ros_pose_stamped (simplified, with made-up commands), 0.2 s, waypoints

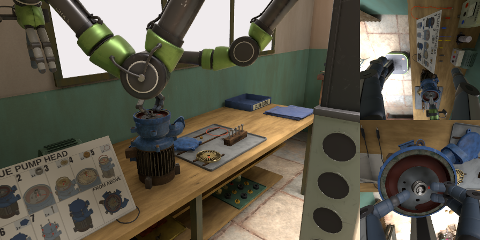R 571 104 294, 1 -9 -100, 17 -98 9, 35, tips 0 -26 129, 12 26 130, -12 26 130. L 474 510 538, 0 0 -100, 100 -7 0, 126, tips 0 75 145, 12 -74 147, -12 -74 147. Base. Camera -261 699 592, 71 -64 -31, -68 -73 -4
right_pose: {position: {x: 0.5709, y: 0.1040, z: 0.2945}, orientation: {x: 0.995, y: 0.086, z: 0.003, w: 0.044}}
right_gripper: {position: 0.0352}
right_thumb: {thumb_x: 0.0000, thumb_y: -0.0263, thumb_z: 0.1290}
right_index: {index_x: 0.0115, index_y: 0.0261, index_z: 0.1301}
right_middle: {middle_x: -0.0115, middle_y: 0.0259, middle_z: 0.1302}
left_pose: {position: {x: 0.4741, y: 0.5098, z: 0.5381}, orientation: {x: 0.732, y: 0.682, z: 0.000, w: 0.001}}
left_gripper: {position: 0.1261}
left_thumb: {thumb_x: 0.0000, thumb_y: 0.0752, thumb_z: 0.1454}
left_index: {index_x: 0.0115, index_y: -0.0741, index_z: 0.1465}
left_middle: {middle_x: -0.0115, middle_y: -0.0741, middle_z: 0.1465}
base: {forward: 0.0000, left: 0.0000, turn_left: 0.000}

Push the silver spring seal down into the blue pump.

right_pose: {position: {x: 0.5708, y: 0.1033, z: 0.2875}, orientation: {x: 0.995, y: 0.086, z: 0.004, w: 0.044}}
right_gripper: {position: 0.0353}
right_thumb: {thumb_x: 0.0000, thumb_y: -0.0266, thumb_z: 0.1298}
right_index: {index_x: 0.0115, index_y: 0.0251, index_z: 0.1301}
right_middle: {middle_x: -0.0115, middle_y: 0.0261, middle_z: 0.1311}
left_pose: {position: {x: 0.4739, y: 0.5096, z: 0.5383}, orientation: {x: 0.732, y: 0.682, z: 0.000, w: 0.001}}
